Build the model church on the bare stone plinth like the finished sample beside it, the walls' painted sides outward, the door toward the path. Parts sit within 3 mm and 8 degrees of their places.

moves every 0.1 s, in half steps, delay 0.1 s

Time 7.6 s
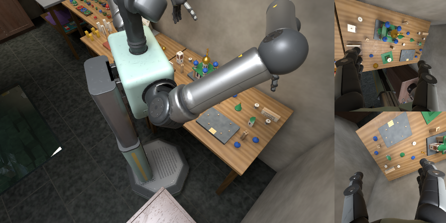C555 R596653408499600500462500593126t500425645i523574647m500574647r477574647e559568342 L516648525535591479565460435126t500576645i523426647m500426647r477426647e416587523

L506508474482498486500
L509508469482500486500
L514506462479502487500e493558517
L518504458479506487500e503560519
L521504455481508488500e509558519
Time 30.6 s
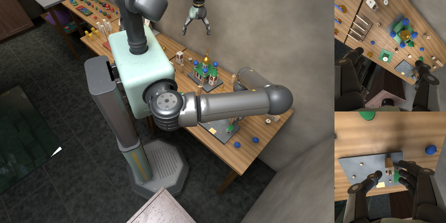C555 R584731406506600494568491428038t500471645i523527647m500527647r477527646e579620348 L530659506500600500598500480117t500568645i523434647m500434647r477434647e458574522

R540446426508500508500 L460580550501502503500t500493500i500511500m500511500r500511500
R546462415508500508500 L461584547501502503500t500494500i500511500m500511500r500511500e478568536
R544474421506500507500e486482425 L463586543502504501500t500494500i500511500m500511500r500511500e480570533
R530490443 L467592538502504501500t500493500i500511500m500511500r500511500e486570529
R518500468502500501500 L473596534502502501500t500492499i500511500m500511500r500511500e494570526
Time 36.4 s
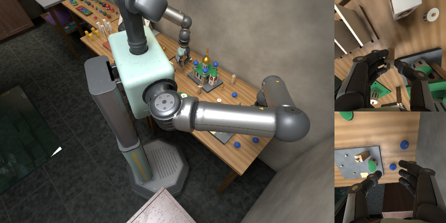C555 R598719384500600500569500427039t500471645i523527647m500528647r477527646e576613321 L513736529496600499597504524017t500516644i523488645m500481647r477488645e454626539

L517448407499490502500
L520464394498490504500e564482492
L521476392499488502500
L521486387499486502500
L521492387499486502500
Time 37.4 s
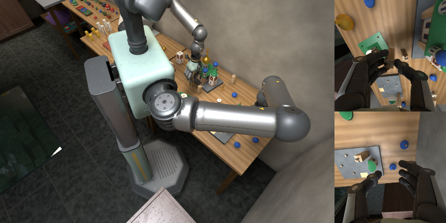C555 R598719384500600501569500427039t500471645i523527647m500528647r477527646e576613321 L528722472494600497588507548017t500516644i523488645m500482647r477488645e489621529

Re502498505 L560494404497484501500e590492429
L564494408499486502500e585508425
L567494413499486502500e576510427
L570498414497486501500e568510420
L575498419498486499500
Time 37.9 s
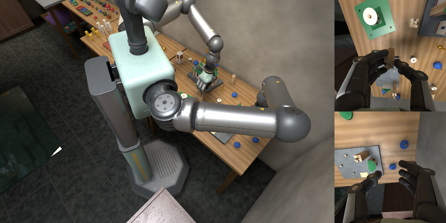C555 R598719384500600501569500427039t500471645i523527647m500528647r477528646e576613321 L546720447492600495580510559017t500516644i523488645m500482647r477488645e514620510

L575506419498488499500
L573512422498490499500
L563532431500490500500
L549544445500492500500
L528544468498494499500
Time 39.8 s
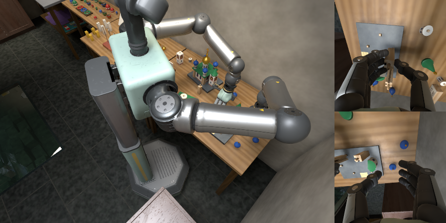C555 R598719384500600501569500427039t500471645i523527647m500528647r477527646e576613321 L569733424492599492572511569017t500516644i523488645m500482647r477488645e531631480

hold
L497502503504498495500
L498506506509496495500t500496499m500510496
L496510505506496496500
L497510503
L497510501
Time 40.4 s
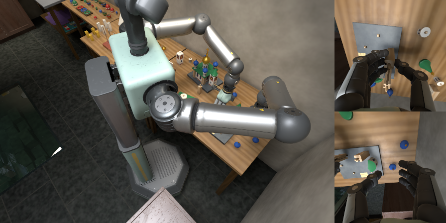C555 R598719384500600501569500427039t500471645i523527647m500528647r477527646e576613321 L569735425495600496570507571017t500517644i523488645m500482646r477488645e531632480

L497512501
L496514500
L497510501
hold
hold
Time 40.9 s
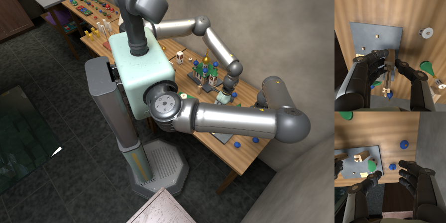C555 R598719384500600501569500427039t500471645i523527647m500528647r477528646e576613321 L569738425495600496570506571017t500517644i523488645m500483646r477488645e531634479

hold
L497490501
L497482501
L497480501
L497486501
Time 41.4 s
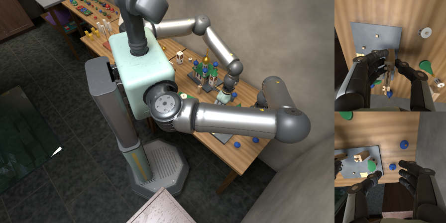C555 R598719384500600501569500427039t500471645i523527647m500528647r477528646e576613321 L569736425495600496570506571017t500517644i523488645m500483646r477488645e531633479

L497492501
hold
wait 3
L496502498503502499500
L495508496503504497500
L494512498503502497500
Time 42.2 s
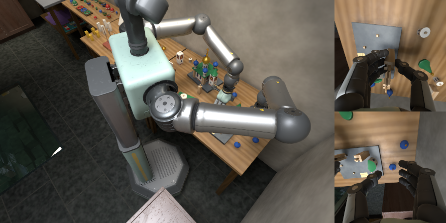C555 R598719384500600501569500427039t500471645i523527647m500528647r477528646e576613321 L569735425495600496570506571017t500517644i523488645m500483646r477488645e531632479

L496512500
L497512501
L497512501m500508498
L497510501e500502494
L497506501
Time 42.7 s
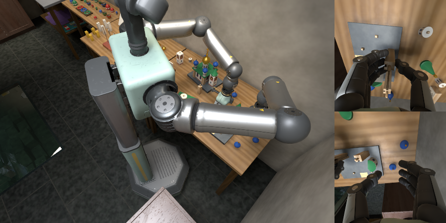C555 R598719384500600501569500427039t500471645i523527647m500528647r477527646e576613321 L569739424496600498571504570017t500517644i523488645m500483646r477488645e532634478

L497502501
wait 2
Lt500496499m500506498
L497498501t500499500m500502500
Lt500501500m500499500
Li500499500r500499500
Lt500501500i500498500m500499500r500498500
Lt500501500m500499500
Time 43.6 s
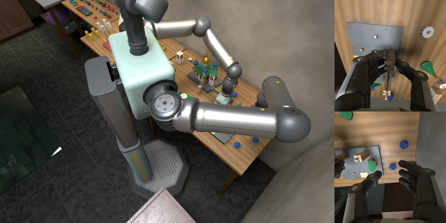C555 R598719384500600501569500427039t500471645i523527647m500528647r477528646e576613321 L569739424496600498571504570020t500519645i523487645m500481647r477487645e532634477

Lt500503500i500496500m500497500r500496500
Lt500507500i500492501m500493500r500492501
Li500491501m500494500r500491501
Lm500497500
Li500495501r500495501
R499494497 L497492501t500502500i500496501m500499500r500496501
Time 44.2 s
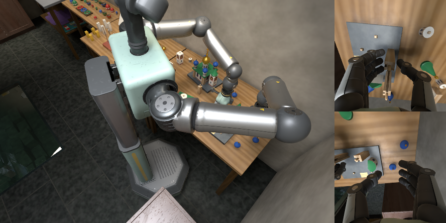C555 R598719384500600501569500427039t500471645i523527647m500528647r477527646e576613321 L569739424496600498571504570032t500525645i523478646m500475647r477478646e532634477

R502488490 L497480501t500505500i500494501m500496500r500494501
R510484472 L494462504500496500500t500508500i500491500m500492500r500491500
R518488447 L490446513500488500500m500493500
R523494434 L480444533500472500500
R523498434 L466454562500454500500t500503500e475462570
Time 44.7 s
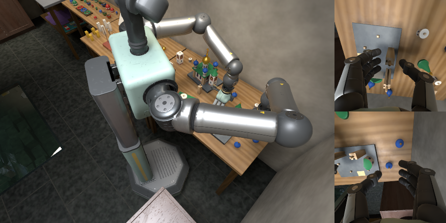C555 R601717378500600501569500427039t500471645i523527647m500528647r477528646e574612315 L568732425496600498569504573044t500531645i523470647m500469647r477470647e531630480

R519502449e492504482 L456470586498438499500e459466587
R511504468e495500487 L451482597498426499500
R504506484500500500500 L448492600498420499500
R500506494 L446496599500416500500
R499506497 L449496598500416500500
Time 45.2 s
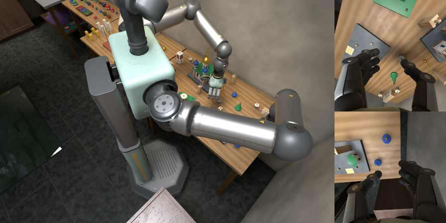C555 R606718365500600501569501427039t500471645i523527647m500528647r477528646e572612308 L557725447499600496517504598049t500534645i523467646m500468647r477467646e518625504

R499502497e502502505 L450498594500420500500e421506575
Re503500508 L450506590500428500500e421506569
L457516577500442500500e431512551
R497498501 L466526560500458500500e449518533
L480528533500474500500e474518515
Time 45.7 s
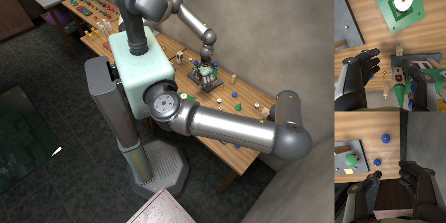C555 R606719365500600501569501427039t500471645i523527647m500528647r477528646e572612308 L544726471503600496449505586049t500534645i523467646m500468647r477467646e497627524

L491524511500486500500e491512505
L497516503
L500506500
hold
L498500499
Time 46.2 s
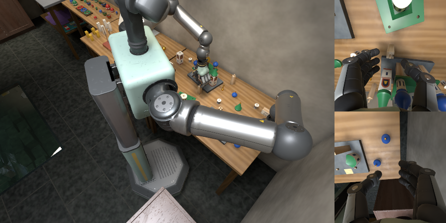C555 R606719365500600501569501427039t500471645i523527647m500528647r477528646e572612308 L542732476503600496439505579049t500534645i523467646m500468647r477467646e493630527

hold
hold
L498498499
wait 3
R497498503
hold
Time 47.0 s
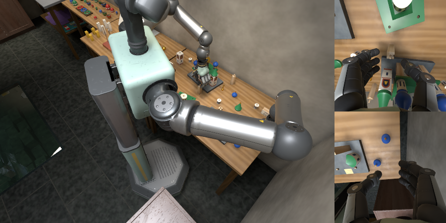C555 R606719365500600501569501427039t500471645i523527647m500528647r477528646e572612308 L542732476503600496439505579049t500534645i523467646m500468647r477467646e493630527

hold
hold
L497506501t500497500i500503500m500503500r500503500
L497514501500498500500t500493500i500506500m500507500r500506500
L497526501t500490500i500510500m500510500r500510500
L497536501t500488500i500511500m500512500r500511500
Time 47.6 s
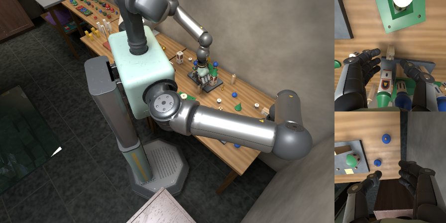C555 R606719365500600501569501427039t500471645i523527647m500528647r477528646e572612308 L542734476503600496438505578042t500531645i523471647m500471647r477471647e493631526

L497534501t500488500i500512500m500512500r500512500
L498526499t500489500i500511500m500511500r500511500
L498516499t500497499i500502499m500502499r500502499
L496512498t500494498i500502499m500503499r500502499
L498508499t500493497i500502499m500505498r500502499
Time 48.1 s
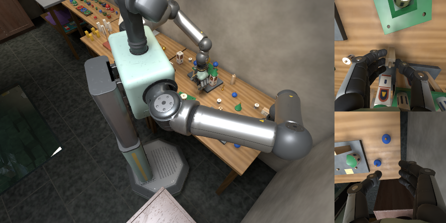C555 R606719365500600501569501427039t500471645i523527647m500528647r477528646e572612308 L542742476503600496438505578019t500519645i523483646m500482647r477483646e494636525

L498506499
Lm500507498
Li500502500r500502500
Lm500508498
hold
L497498501
L497486501
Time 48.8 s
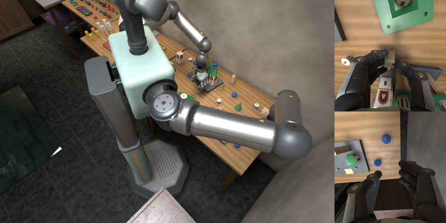C555 R606719365500600501569501427039t500471645i523527647m500528647r477527646e572612308 L541743476503600496438505578017t500517644i523487646m500482647r477487646e494637525

L500468496
L506448476
L510438454500498500500
L520446426e552476468
L527462405498498499500e572482448
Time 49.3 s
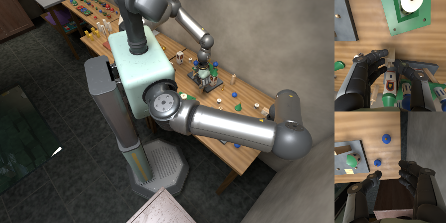C555 R606719366500600501569501427039t500471645i523527647m500528647r477528646e572612308 L544732469504600496437505578017t500517644i523487646m500482647r477487646e496633524

L529478395498496499500
L529486393498496499500
L527490392499496497500
L527492392497496497500e567494417
L527494392e563482411
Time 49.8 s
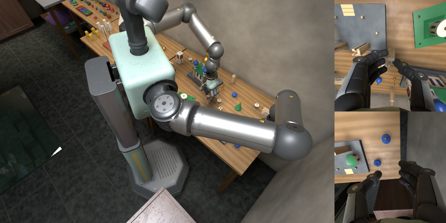C555 R606719365500600501569501427039t500471645i523527647m500528647r477528646e572612308 L552727444505600495435507576017t500517644i523487646m500482647r477487646e515632507

Re502504505 L529492395498496499500e553490409
L529492395497496497500e546504411
L529494395497496497500t500495499m500509497e541504407
L529494395e534506404
L527500399498496499500e528512401
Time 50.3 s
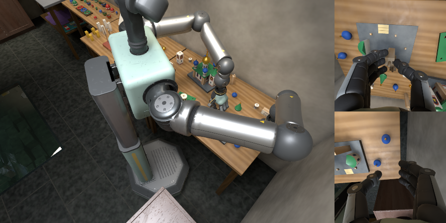C555 R606719365500600501569501427039t500471645i523527647m500528647r477528646e572612308 L561726414507600494433509573017t500517644i523487646m500482647r477487646e530629482

L526508407
L520524422499498497500
L513526449
L504526480
L499520497
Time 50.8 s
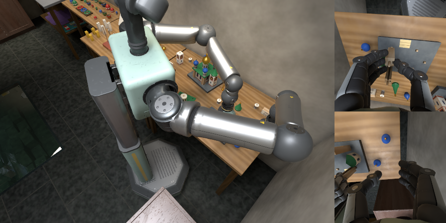C555 R606719365500600501569501427039t500471645i523527647m500528647r477528646e572612308 L568731391507599493431510572017t500517644i523487646m500482647r477487646e535634460

L497512501
L497504501
hold
hold
hold
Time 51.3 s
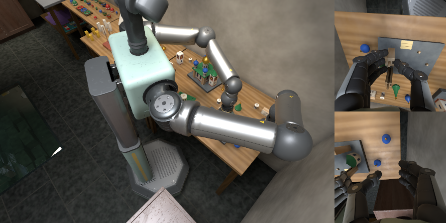C555 R606719365500600501569501427039t500471645i523527647m500528647r477528646e572612308 L568733391508599493431511572017t500517644i523487646m500482647r477487646e535636459

R497498501
hold
hold
L497494501498498504500
L498488499499498508500
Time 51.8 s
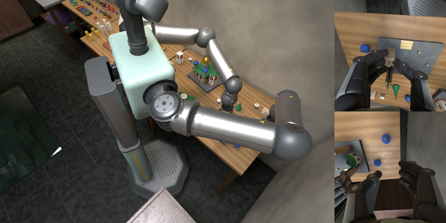C555 R606719365500600501569501427039t500471645i523527647m500528647r477528646e572612308 L568733391508599493431510572017t500517644i523487646m500482647r477487646e535636459

L500488500501500509500
L500494500501500507500i500501500m500510497r500501500
hold
hold
hold
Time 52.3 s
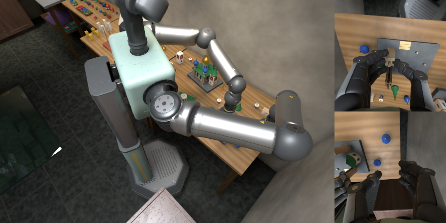C555 R606719365500600501569501427039t500471645i523527647m500528647r477528646e572612308 L568732390502600493430506571017t500517644i523487646m500482647r477487646e535635457

hold
L497500503
L497504501
L497508501
L497510501
L497510501
